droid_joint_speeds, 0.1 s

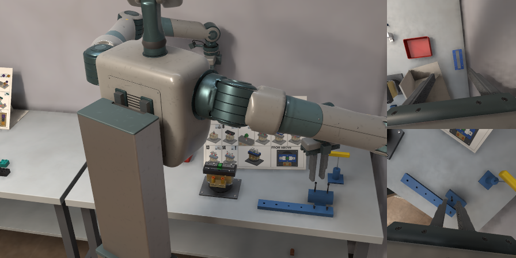R joints 64 57 -91 112 -113 75 5, 507 -324 967, 0 0 -100, 80 -60 0, 28. L joints 88 36 -102 78 91 -77 -25, 703 264 1085, -1 0 -100, 92 39 -1, 100. Torso joints 927. Base. Camera -837 -801 2019, 68 52 -52, 59 -81 -4

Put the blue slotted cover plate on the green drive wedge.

[0.02, -0.01, -0.03, -0.01, 0.00, -0.02, 0.01, 0.78, -0.37, -0.14, -0.05, -0.33, -0.15, 0.32, -0.12, 0.22, 0.004, 0.000, 0.000, 0.00]
